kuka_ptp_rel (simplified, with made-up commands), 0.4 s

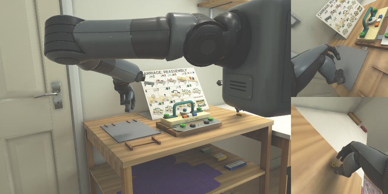R joints 66 55 -86 80 49 -77 115, 678 -336 40, -1 0 -100, 46 -89 0, 29, tips 17 24 124, 26 69 125, 6 69 124, -13 40 66. L joints 22 92 -38 124 62 -40 35, 542 314 125, 1 -1 -100, -96 29 -1, 19, tips 17 -22 108, 26 -71 109, 6 -44 75, -13 -40 67. Torso joints 677. Base. Camera -394 467 356, 96 -23 -18, -24 -97 -4

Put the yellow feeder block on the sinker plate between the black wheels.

R: PTP_REL {A1 -0.18, A2 -0.31, A3 -0.07, A4 -0.26, A5 -0.16, A6 0.11, A7 0.16}
R: GRIP(29.2)
L: PTP_REL {A1 0.07, A2 -0.10, A3 -0.03, A4 -0.10, A5 0.05, A6 -0.06, A7 -0.09}
L: GRIP(19.1)
